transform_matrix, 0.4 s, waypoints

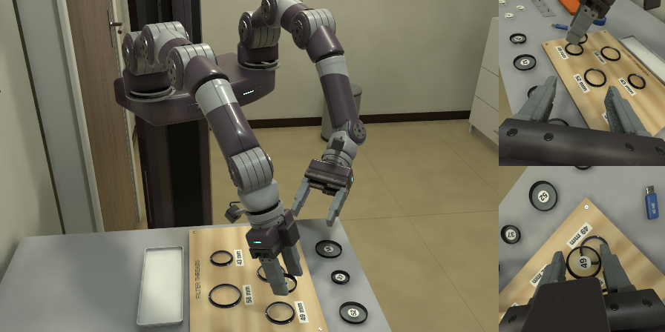R 684 -284 863, 33 12 -94, 34 -94 0, 50. L 593 -122 890, 31 -82 -48, -94 -35 0, 68. Camera 1189 -803 1491, -67 57 -48, 65 76 0
right matrix: 0.881 0.341 0.328 0.684 0.321 -0.940 0.117 -0.284 0.348 0.002 -0.937 0.863; gripper: 0.050
left matrix: 0.168 -0.936 0.308 0.593 -0.450 -0.351 -0.821 -0.122 0.877 -0.001 -0.481 0.890; gripper: 0.068

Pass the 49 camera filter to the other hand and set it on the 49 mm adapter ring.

right matrix: 0.880 0.339 0.334 0.696 0.320 -0.941 0.111 -0.302 0.352 0.009 -0.936 0.856; gripper: 0.047
left matrix: 0.167 -0.937 0.306 0.593 -0.449 -0.349 -0.823 -0.122 0.878 0.000 -0.479 0.890
